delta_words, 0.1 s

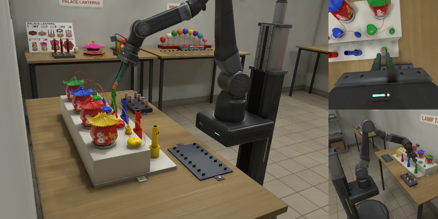R -181 297 1179, -37 91 -20, -45 1 89, 13. Base. Camera 460, 2 34 94, 100 -5 0

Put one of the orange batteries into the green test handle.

R left 7 up 1 near 4 tipaway 4 tipright 8 close 3
